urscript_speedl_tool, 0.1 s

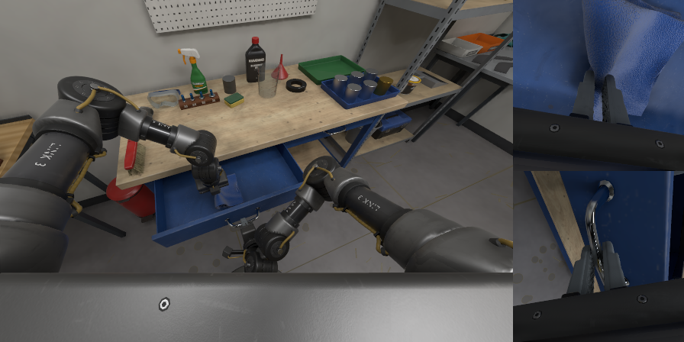R -49 663 222, -29 56 78, -19 -83 52, 12. L -170 637 351, -6 99 16, 93 0 36, 11. Base. Head 0 54. Camera 1460, 0 81 58, 100 0 0

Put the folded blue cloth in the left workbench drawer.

speedl(in_tool([0.000, 0.000, 0.000, 0.00, 0.00, 0.00]), a=5) # right
rq_move(255) # right
speedl(in_tool([-0.016, -0.128, 0.080, 0.00, 0.00, 0.00]), a=5) # left
rq_move(242) # left
set_base([0.000, 0.000, 0.00])
set_head([0.00, 0.00])
